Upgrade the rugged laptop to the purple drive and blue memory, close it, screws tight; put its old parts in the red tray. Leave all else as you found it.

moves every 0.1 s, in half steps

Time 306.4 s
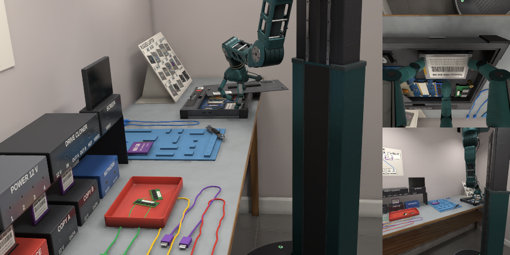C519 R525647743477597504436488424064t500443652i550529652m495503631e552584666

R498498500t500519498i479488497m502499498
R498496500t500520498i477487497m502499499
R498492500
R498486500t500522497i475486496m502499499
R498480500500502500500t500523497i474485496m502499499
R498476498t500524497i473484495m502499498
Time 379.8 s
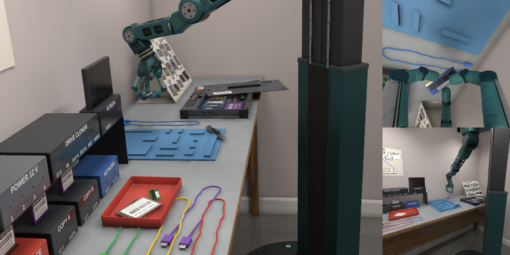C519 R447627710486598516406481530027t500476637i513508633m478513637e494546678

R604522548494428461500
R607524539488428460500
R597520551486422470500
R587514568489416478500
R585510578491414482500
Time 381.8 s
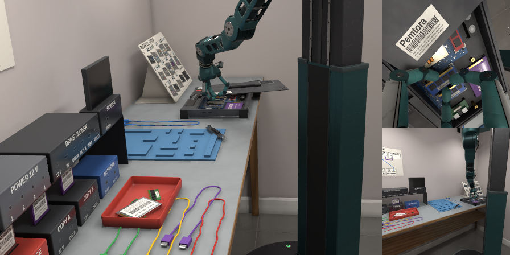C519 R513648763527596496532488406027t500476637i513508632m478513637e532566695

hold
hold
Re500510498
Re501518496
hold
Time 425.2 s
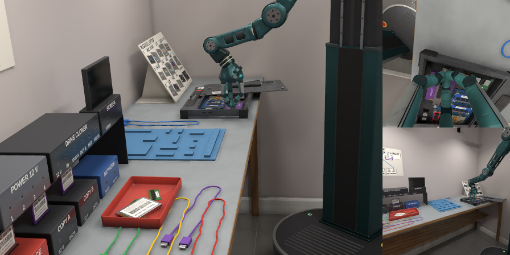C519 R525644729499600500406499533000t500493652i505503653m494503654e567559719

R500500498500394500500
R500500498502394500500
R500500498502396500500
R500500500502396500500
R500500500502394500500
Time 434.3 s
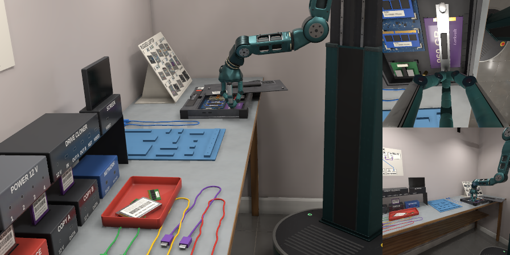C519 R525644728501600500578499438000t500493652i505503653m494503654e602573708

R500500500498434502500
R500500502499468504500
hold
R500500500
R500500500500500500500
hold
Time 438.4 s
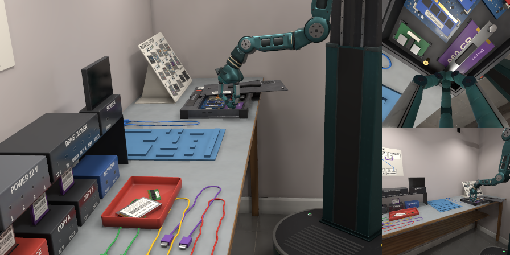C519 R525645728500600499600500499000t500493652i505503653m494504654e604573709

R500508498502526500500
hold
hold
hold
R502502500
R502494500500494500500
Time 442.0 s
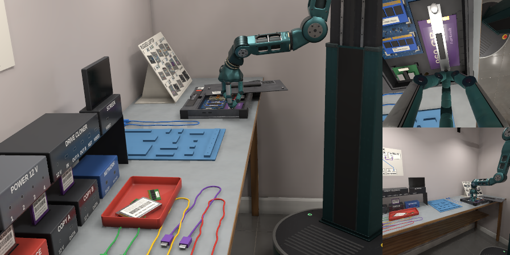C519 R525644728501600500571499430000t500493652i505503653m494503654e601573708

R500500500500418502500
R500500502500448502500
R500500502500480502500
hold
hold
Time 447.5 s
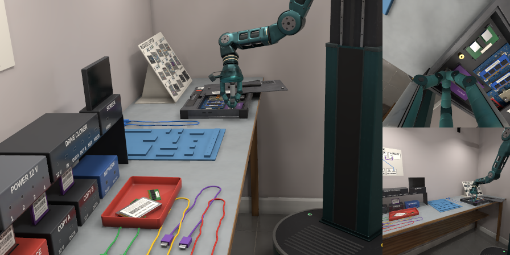C519 R525645728499600500488500599000t500493652i505503653m494503654e581566721

R498500500502394498500
R498500500502394498500
R500498500500394498500
R502498500500414498500
R500500498500456500500
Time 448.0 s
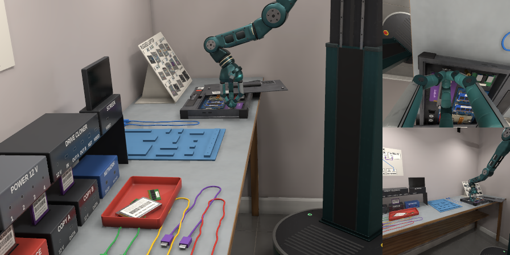C519 R525645728500600500412500548000t500493652i505503653m494503654e567559720

hold
R500500500
hold
R500504500
R500514500
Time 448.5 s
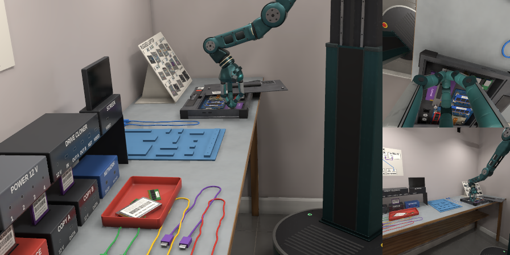C519 R525645728500600500410500543000t500493652i505503653m494503654e567559720

R500516500500522500500
R500514500500564500500
R500516500500594500500
R502516498498606500500
R502518498498608500500
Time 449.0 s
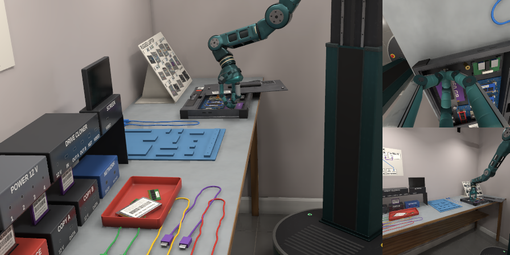C519 R524645729499600501451499587000t500493652i505503653m495503653e572562722

R505520497498608500500
R505522495498608500500
R505522493498608500500
R505522491498608500500
R506522489498608500500
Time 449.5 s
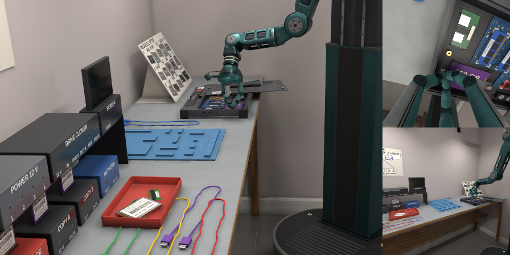C519 R525646730500600501548499588000t500493652i505503653m495503653e590570717

R504522488498606500500
R504522488498606500500
R502522488498602500500
R502520488498592500500
R502520490500582500500m521488485
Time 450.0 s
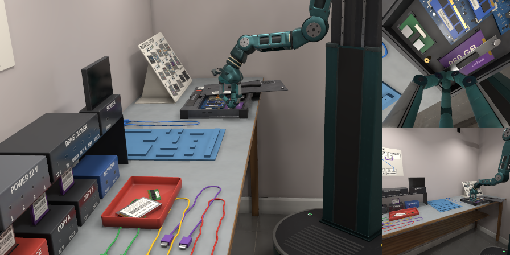C519 R525646730501600500598499520000t500493652i506503653m495503652e602573710

R500520490500556502500
R497520491500524502500
hold
R497518491
hold
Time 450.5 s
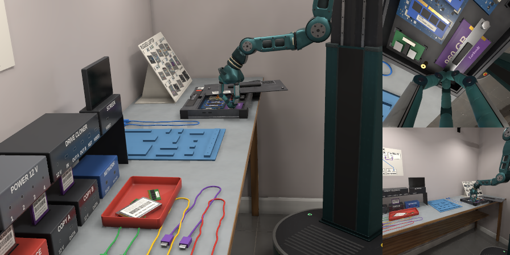C519 R525646729499600501599501488000t500493652i506503653m495503651e604574709

hold
R497506491
R497488491
R499470496
R500456500i478487484m521488485
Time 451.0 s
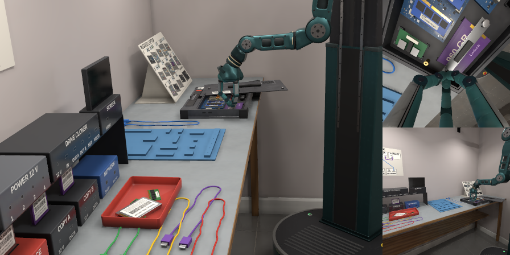C519 R525643728500600500599500488000t500493652i506503653m495503653e605574708

R504466501i478487483m522487484
hold
hold
hold
hold
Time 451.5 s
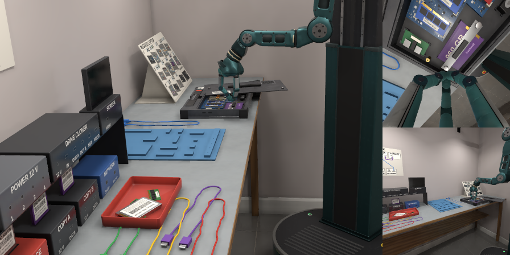C519 R525638728500600500599500488000t500493652i506503653m495503653e606574708

hold
R495494509500466500500
R487490518500430500500
R484494522500414500500
R484498522500406500500
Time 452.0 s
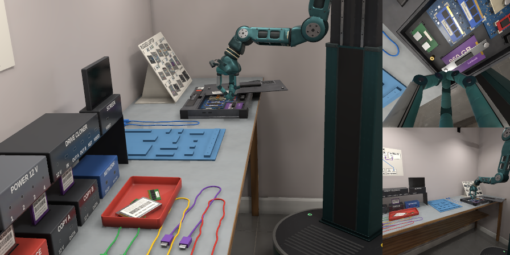C519 R523637731500600500596500530000t500493652i506503653m495503653e600573711

R486500524500404500500
R488500522500404500500
R493500521500404500500
R495498521500404500500
R497498522500406500500
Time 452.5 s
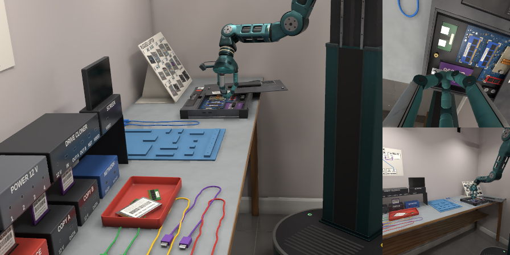C519 R521637737499600500535500594000t500493652i506503653m495503653e584567722

R499500520498406498500
R503498517495406493500
R510492514492406489500
R512492514492410489500
R510494514491410493500
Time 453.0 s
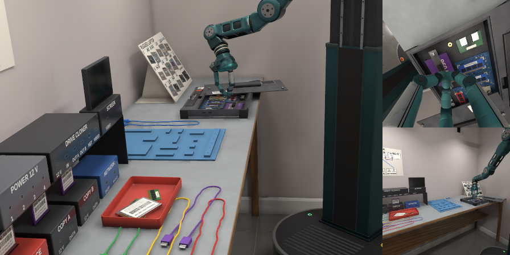C519 R522636742506600496450506586000t500493652i506503653m495503653e564554731

R506498515494408499500
R502500516497408506500
R504500515495406505500
R510500514492406501500
R508502513495408503500
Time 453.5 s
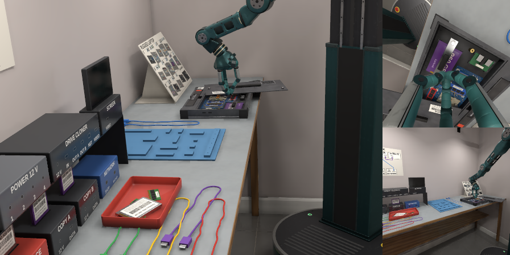C519 R524636746508600496402508515000t500493652i506503653m495503653e555547730

R502506516500412510500
R502506516502412514500
R504506515502408512500
R506506513503406509500
R508502513503406505500
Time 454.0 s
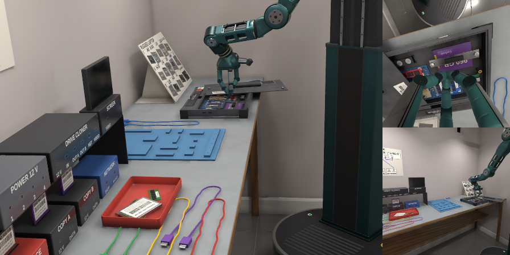C519 R525637751500600499424500435000t500493652i506503653m495503653e572562720

R510500514502404502500
R512502512500404502500
R512502512502404502500
R512500512502404502500
R512500512500406502500
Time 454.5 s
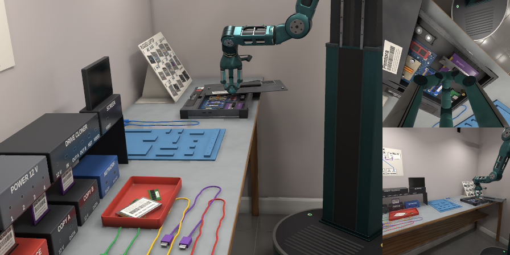C519 R528637754500600499505499400000t500493652i506503653m495503653e590570715

R512500512500406502500
R510502512502408502500
R510504512502412500500
R506502511502432500500
R503500507500468502500
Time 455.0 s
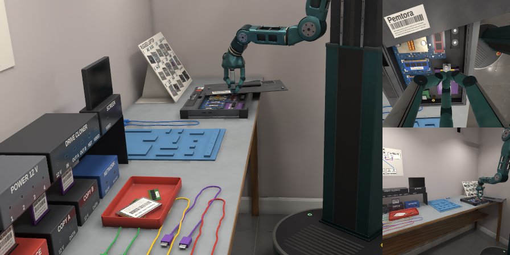C519 R530637758500600500575500434000t500493652i506503653m495503653e600573713

hold
hold
hold
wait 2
R502500498
hold
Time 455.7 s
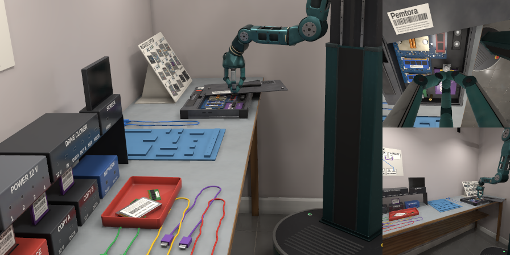C519 R531637758500600500577500437000t500493652i506503653m495503653e601573713

hold
hold
R500518502
R500534502502498498500
R500532502
R498524500
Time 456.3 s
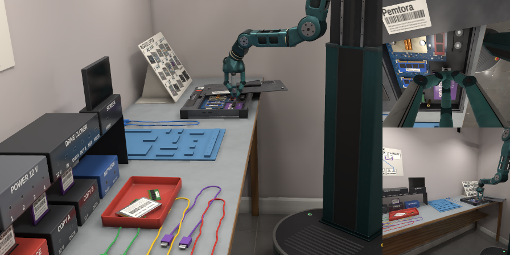C519 R531643758501600500578500437000t500493652i506503653m495503653e600573714

R500518500
R500514500500506502500
R502510500500534500500
R500510498498562500500
R500510498498580500500
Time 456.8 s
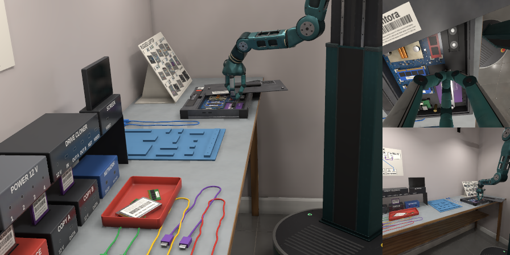C519 R531645758500600500566500425000t500493652i505503653m494503653e598572714

R500510498500594500500
R500510498500604498500i478487484
R498510498500608498500
R498510498500608500500
R498510498500608500500
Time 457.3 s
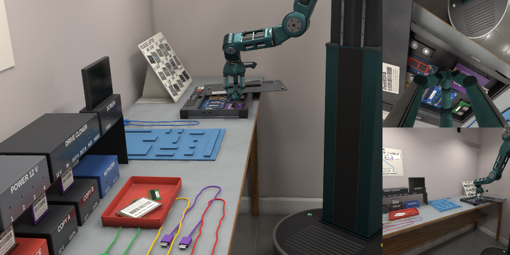C519 R531645758499600500471500404000t500493652i505503653m495503653e584568718

R498510500500608498500
R498510500498608498500
R498510500498608500500
R498510500500608500500
R498510500500608500500
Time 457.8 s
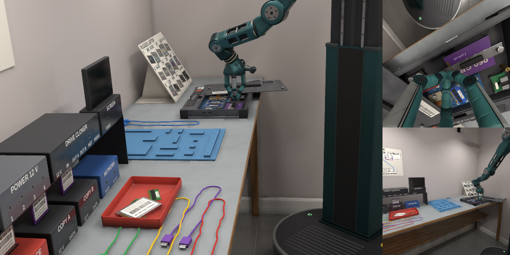C519 R531645758499600500407500464000t500493652i505503653m495503653e566556728

R498508500500606502500
R498508500501606504500
R500508502499608504500
R500508502498608502500
R498508502496608499500
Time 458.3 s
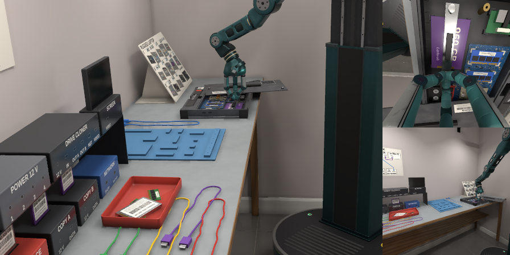C519 R531645758499600502426498567000t500493652i505503653m495503653e563549739

R497508504496608497500
R500508502498608500500
R500510502500608502500
R502508498500608502500
R502508498500608502500
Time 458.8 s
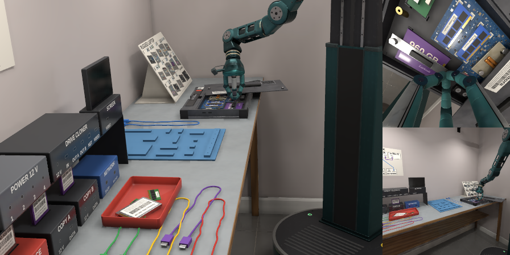C519 R530645758501600501518499598000t500493652i506503653m495503652e579561736

R503508496500606502500
R503508496500606502500
R501508496500608502500
R501508496500608502500
R501508496500608502500
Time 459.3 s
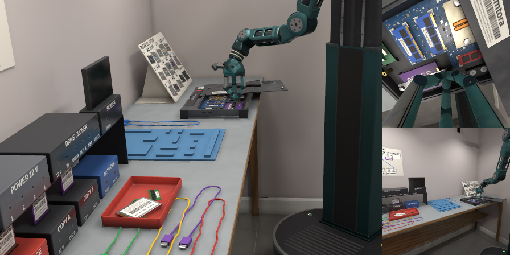C519 R531645758501600500593499538000t500493652i506503653m495503652e594570723

R499508496500602502500
R499508496500592500500
R499508496502584500500
R496508497502560502500
R496508497502526502500
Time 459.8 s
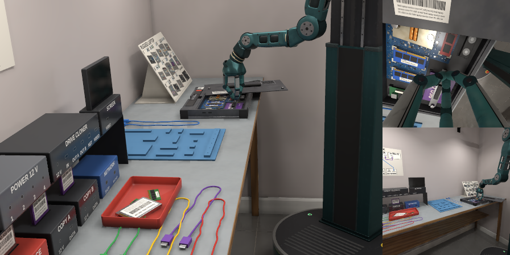C519 R531645758501600500593499464000t500493652i506503653m495503652e600572715

hold
hold
R498500500
R498496498500494500500
R498496498498466500500
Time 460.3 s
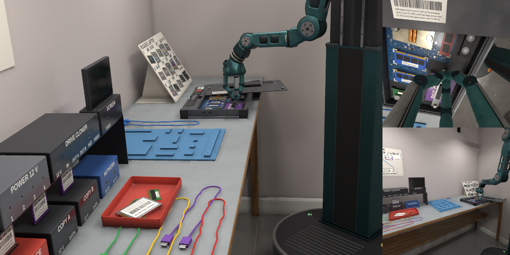C519 R531645758500600501592500460000t500493652i506503653m495503653e600573715

R500496500498436498500
R502498502500416500500
R502500502500404502500
R498500502500396502500
R498498502500394500500
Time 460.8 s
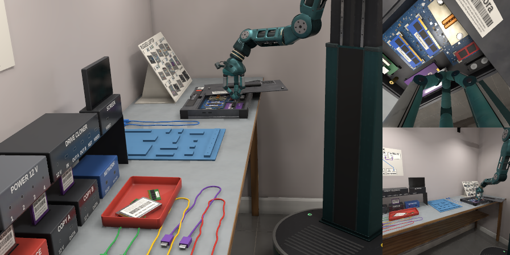C519 R531645758500600500593500537000t500493652i506503653m495503653e595571722

R498500502500394500500
R500500502498394500500
R500500502498394498500
R500498500500394498500
R500498500500394498500
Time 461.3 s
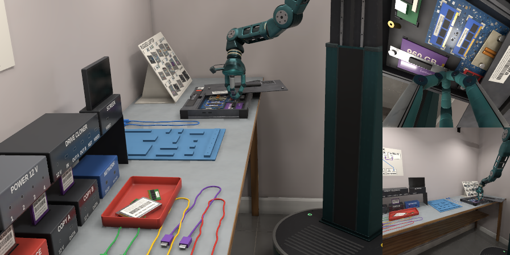C519 R531644758499600501519500598000t500493652i506503653m495503653e580562735

R500500500500394498500
R500500500500394498500
R500498498502394500500
R500498500502394500500
R502500498502394498500
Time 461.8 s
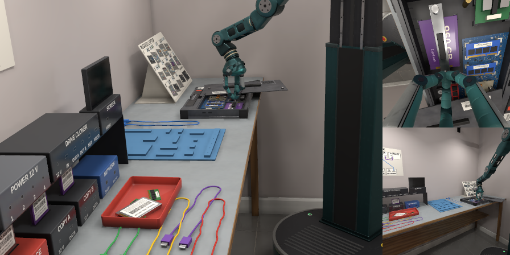C519 R531645758499600501427499568000t500493652i506503653m495503653e565551739

R500498498500394498500
R500500498500394498500
R498500500500394498500
R500500498502394498500
R500500498502394500500
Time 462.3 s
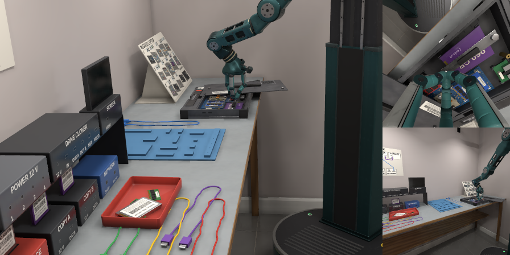C519 R531644758500600500403500474000t500493652i506503653m495503653e567557728

R500500498502396500500
R500500500502396500500
R500502500500394500500
R502502500500394500500
R502500498500394500500
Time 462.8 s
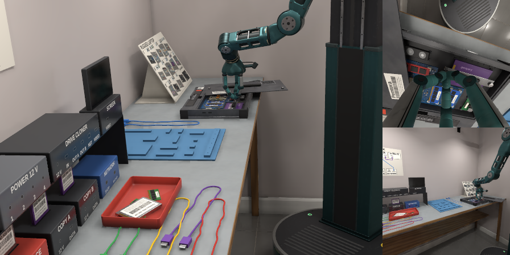C519 R531644758501600499461500408000t500493652i506503653m495503653e584568718

R500500498500394502500
R500502498500394502500
R500502500500400502500
R500500500500410502500
R500500500500418502500
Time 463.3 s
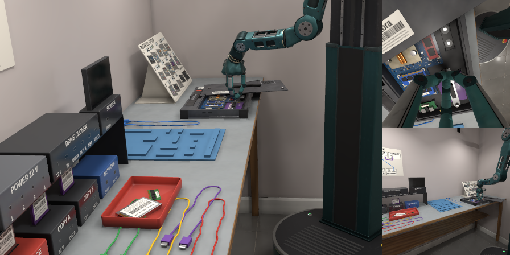C519 R531644758501600500561499421000t500493652i506503653m495503653e598572714

R500500502500446502500
R500500502500480502500
hold
hold
R500508498
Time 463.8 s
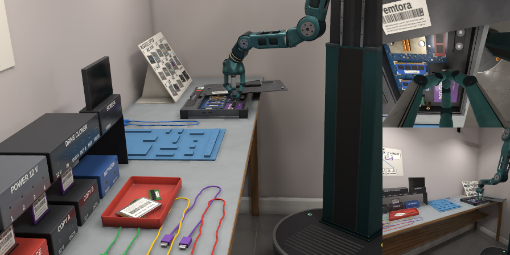C519 R531644758500600500578500437000t500493652i506503653m495503653e600573714

R502514498500506500500
R500510500500532500500
R500510498498562500500
R500510498498580500500
R500510498500592498500
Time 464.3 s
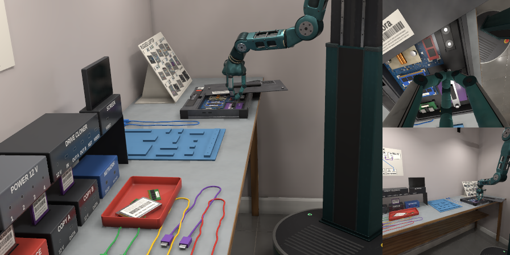C519 R531645758500600500548500412000t500493652i505503653m494503653e596572714

R500510498500600498500
R500510498500606500500
R498510498500608500500
R498510498500608498500
R498510498500608498500
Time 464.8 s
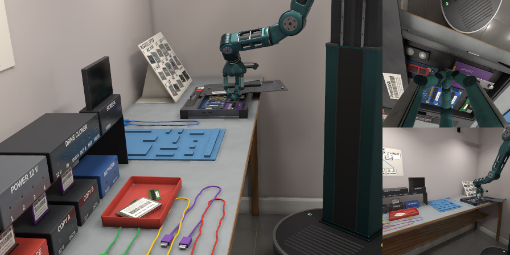C519 R531645758499600500454500411000t500493652i505503653m494503653e581566719

R498510500500608498500
R498510500498606500500
R498510500498606500500
R498510500500608500500
R498510500500608502500
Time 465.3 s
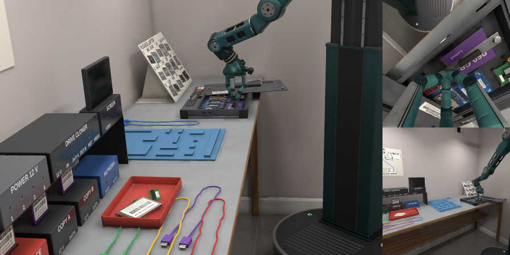C519 R531645758499600501400499491000t500493652i505503653m495503653e564553731

R498510500499608504500
R498510500499608504500
R498510502500608502500
R498510502498608498500
R497510504496606497500
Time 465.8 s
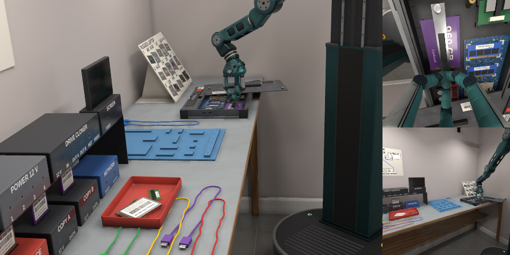C519 R531645758499600502432498573000t500493652i505503652m495503652e564550740

R499510504496606499500
R500510502500608500500
R502510502500608500500
R502510502500608502500
R502510502500608502500
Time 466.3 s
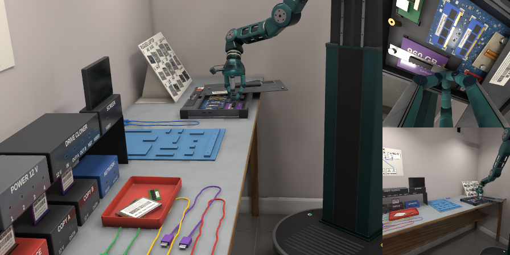C519 R531645758500600500535500594000t500493652i505503653m494503653e582563734

R502510500500608500500
R502510500500608500500
R502510500500608500500
R502510500502606500500
R502510498502604500500
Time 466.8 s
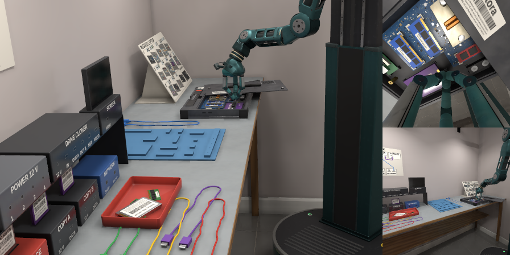C519 R531645758501600500598499521000t500493652i506503653m495503652e596571721

R502510498500594500500i478488484m521488485
R502510498500584500500i476486484m523487485
R500510498502562500500i478487484m522487485
R500510498502530500500
hold
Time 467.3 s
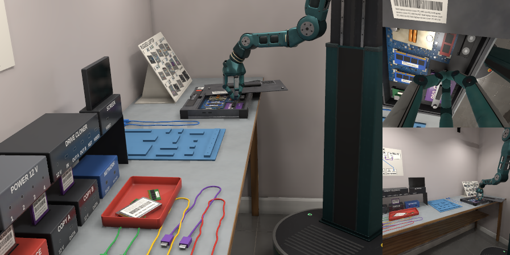C519 R531645758500600500591500458000t500493652i506503654m495503653e600572715

hold
R500502498
R500496498500494498500
R500496498500466498500m522487484
R500496500500436500500
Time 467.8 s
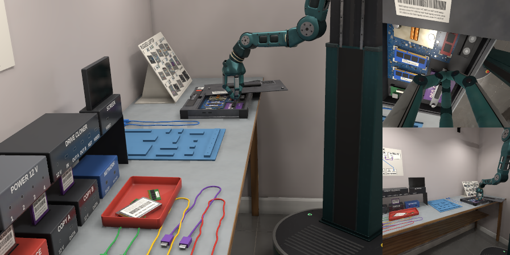C519 R531645758501600500595499468000t500493652i506503653m495503653e600573715

R500498502498416502500
R500500502498404500500
R500500502500396500500
R498500502500394500500
R498500502500394500500
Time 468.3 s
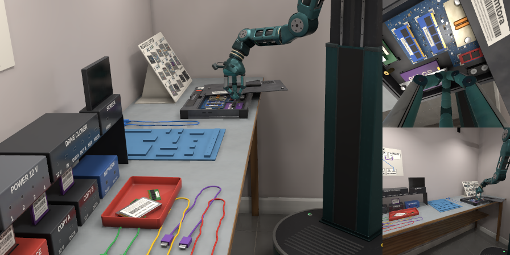C519 R531645758501600501584499555000t500493652i506503653m495503653e593569724

R500498502498394500500
R502498502498394500500
R500500502500394498500
R500500500500394498500
R500498500500394498500
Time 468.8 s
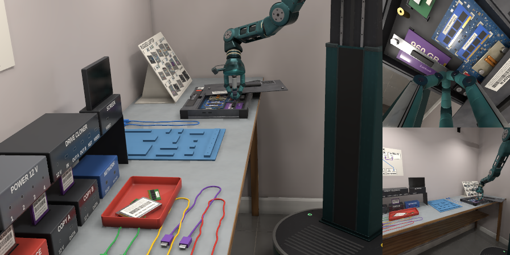C519 R531645758500600501509499600000t500493652i506503653m495503653e577560737

R500498500500394498500
R500500498502394500500
R500500498502394500500
R500498498502394498500
R498498500500394498500
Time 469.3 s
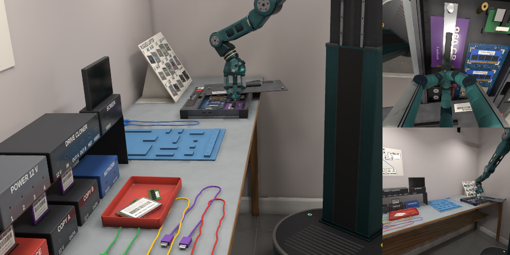C519 R531645758498600501420498560000t500493652i506503653m495503653e564551737

R498500500500394498500
R498500500500394498500
R500500498500396498500
R500500498502396498500
R502500498502396500500
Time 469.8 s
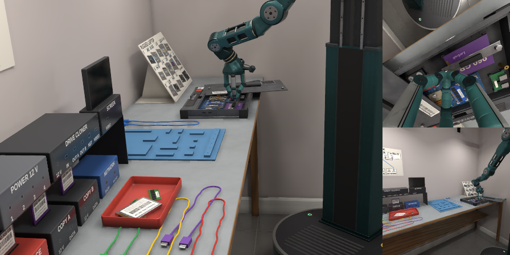C519 R530644758500600500410500456000t500493652i506503653m495503653e569559726

R502500498500394500500
R500502498500394500500
R500502500502394502500
R500500500502394502500
R502500498500394500500
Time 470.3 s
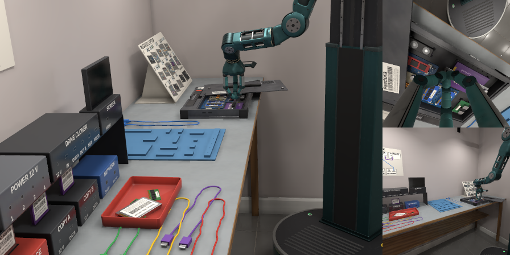C519 R531644758501600500490500401000t500493652i506503653m495503653e587569716

R502502498500394500500
R500502500500400502500
R500500500498410502500
R500500500498418502500
R500500502500446502500
